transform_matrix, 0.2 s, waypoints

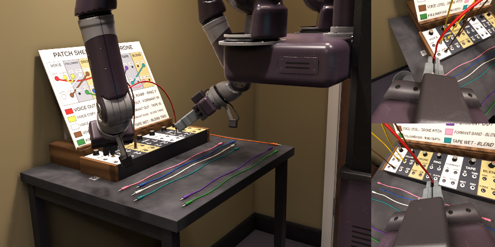R 412 -30 102, 72 34 -61, 43 -90 1, 6. L 428 247 101, 64 -46 -62, -57 -82 2, 6. Base. Camera -342 953 409, 58 -78 -24, -80 -59 -3
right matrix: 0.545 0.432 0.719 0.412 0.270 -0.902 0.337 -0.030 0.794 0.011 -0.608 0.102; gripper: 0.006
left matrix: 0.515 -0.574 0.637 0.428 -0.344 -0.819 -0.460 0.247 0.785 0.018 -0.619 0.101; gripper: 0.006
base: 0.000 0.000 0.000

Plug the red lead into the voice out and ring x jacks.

right matrix: 0.552 0.424 0.718 0.447 0.261 -0.906 0.335 -0.012 0.792 0.002 -0.610 0.100; gripper: 0.000
left matrix: 0.513 -0.574 0.638 0.458 -0.344 -0.819 -0.460 0.224 0.786 0.017 -0.617 0.099; gripper: 0.000
